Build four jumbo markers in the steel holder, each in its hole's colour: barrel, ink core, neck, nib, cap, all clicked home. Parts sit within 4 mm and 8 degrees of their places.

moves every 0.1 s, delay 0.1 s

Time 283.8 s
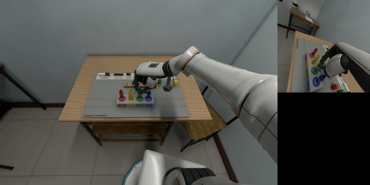C551 R500621355481598507419480555000t530552676i531586681m508551602r487547596l472548588e543531238

R500504499
R501505499
R501505500
R501505500
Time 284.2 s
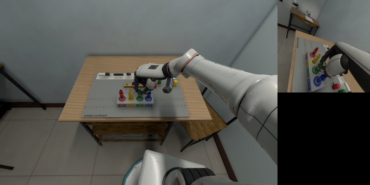C551 R500623355481598507419480555000t530553676i531586681m508551602r487547596l472548588e544531239

R501506499
R502508498t499500501
R502508499t499499502
hold
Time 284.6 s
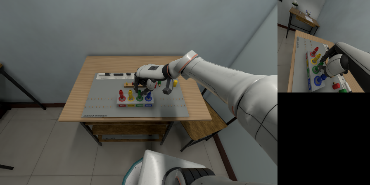C551 R503622354481598508420480556000t529553677i532586681m508551602r487547596l472548588e544529239

Rt499500502
R500504499t501505500
R500501499t502510498
R501500500
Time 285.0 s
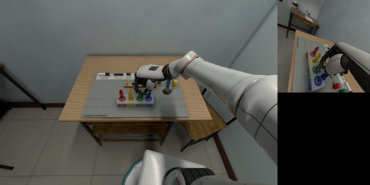C551 R501625354481598507419480555000t529548680i531585680m508551602r487547596l472548588e543531240

R501499500
hold
R500499500
hold
hold
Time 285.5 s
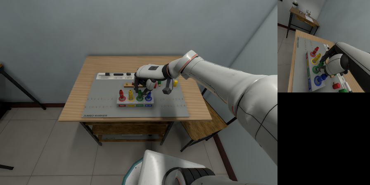C551 R501624355481598507419481555000t529549679i531585681m508551602r487547596l472548588e543531240

hold
hold
hold
R501499500
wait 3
Rt505490499i497506500
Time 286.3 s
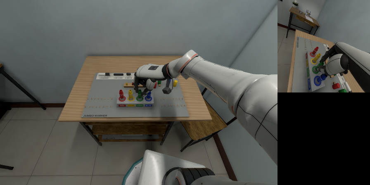C551 R501624355481598507419481555000t529549679i531585681m508551602r487547596l472548588e543531240

Rt508493498
Rt510493497i497506500
Rt501493499i500506500
Rt494498500i501506500
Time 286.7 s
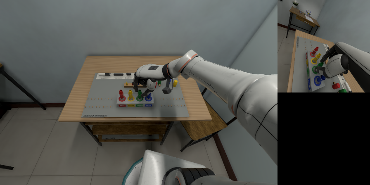C551 R501624355481598507419481555008t537542677i528591681m508551602r487547596l472548588e543531240

Rt492502501i502502500
Ri501498499
Rt498504500
Ri500497499
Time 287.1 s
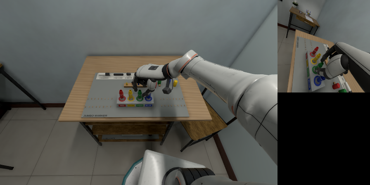C551 R501624355481598507419480555010t531541678i530594680m508551602r487547596l472548588e543531240

Ri500497498
hold
Ri500499499
R500499500
R500493501
R501487504
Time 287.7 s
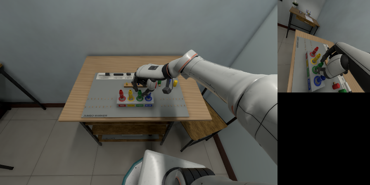C551 R500624355481598507419481555006t530543678i530590678m508551602r487547596l472548588e543531240

R500485516
R498488529
R496497541499503497500
R495506548498506495500
